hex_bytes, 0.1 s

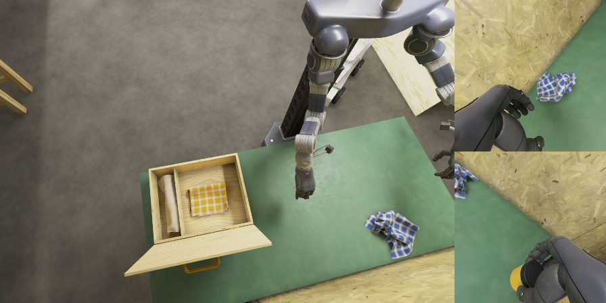R 322 1028 267, 1 100 0, 20 -1 -98, 38, tips 15 20 124, 21 72 125, 4 74 125, -12 67 122, -27 88 110. L 846 936 327, 0 100 0, 10 0 99, 46, tips 15 -16 124, 21 -77 125, 4 -77 125, -13 -78 122, -28 -80 109. Base. Camera 2060, 0 92 39, 100 0 0

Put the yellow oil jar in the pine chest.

73B78B7F0800800800C2680080080080080080080080080080080080080080080080080080080080080084F800800800800800800800800800800800800800800800800800800
